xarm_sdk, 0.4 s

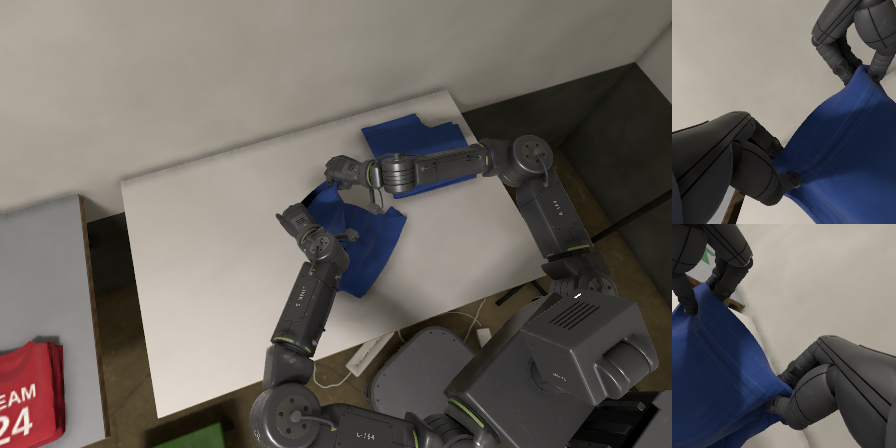R 638 -17 215, 31 14 -94, 85 39 35, 1, tips 13 25 103, 18 39 105, 3 39 106, -11 38 102, -23 70 92. L 618 108 215, 34 -5 -94, -93 14 -35, 0, tips 14 -26 103, 18 -38 104, 4 -37 105, -10 -38 102, -24 -73 93. Base. Camera 276 303 1080, 29 -27 -92, -67 -74 1
right.set_servo_cartesian([638.0, -17.1, 214.9, 159.8, 0.1, 114.6])
right.set_gripper_position(10)
right.move_thumb(13.0, 25.4, 103.2)
right.move_index(18.0, 39.1, 104.5)
right.move_middle(3.0, 38.8, 105.6)
right.move_ring(-10.9, 38.4, 101.9)
right.move_little(-23.3, 69.9, 92.3)
left.set_servo_cartesian([617.7, 107.5, 214.7, -159.6, 0.3, -98.6])
left.set_gripper_position(0)
left.move_thumb(13.5, -26.0, 103.1)
left.move_index(17.5, -38.3, 104.2)
left.move_middle(3.5, -37.3, 104.7)
left.move_ring(-10.4, -37.6, 102.2)
left.move_little(-23.5, -72.5, 92.5)
base.move(0.0, 0.0, 0.0)

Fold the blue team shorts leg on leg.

right.set_servo_cartesian([619.7, -19.8, 277.7, 150.8, 0.2, 113.0])
right.set_gripper_position(0)
right.move_thumb(18.9, 65.0, 79.3)
right.move_index(14.0, 15.3, 89.8)
right.move_middle(5.3, 25.6, 97.0)
right.move_ring(-10.8, 38.7, 102.1)
left.set_servo_cartesian([598.5, 104.9, 276.9, -150.3, 0.1, -97.2])
left.move_thumb(18.3, -64.6, 80.2)
left.move_index(14.1, -15.4, 89.9)
left.move_middle(4.7, -26.2, 97.4)
left.move_ring(-10.5, -38.5, 102.2)
left.move_little(-23.3, -73.0, 92.6)
